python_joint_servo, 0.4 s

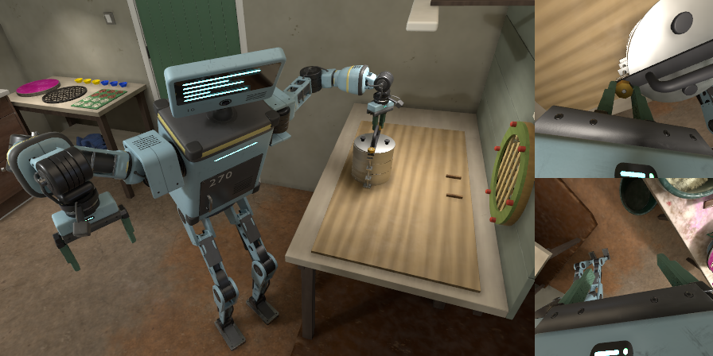R joints 23 122 17 94 124 -102 13, 379 -485 428, 0 0 -100, 0 -100 0, 110. L joints 102 119 -78 93 -85 92 147, 189 717 206, 0 0 -100, -13 -99 0, 27. Torso joints 435. Base. Camera 1036 -499 973, -67 47 -58, 61 79 -7
right.servo_j([0.408, 2.135, 0.302, 1.648, 2.171, -1.780, 0.231])
right.gripper.move(0.110)
left.servo_j([1.783, 2.071, -1.364, 1.617, -1.480, 1.601, 2.564])
left.gripper.move(0.027)
torso.move(0.435)
base.move(0.000, 0.000, 0.000)

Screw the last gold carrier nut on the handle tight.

right.servo_j([0.410, 2.136, 0.303, 1.646, 2.172, -1.782, 0.230])
left.servo_j([1.809, 2.069, -1.369, 1.617, -1.491, 1.615, 2.061])
left.gripper.move(0.019)
torso.move(0.434)
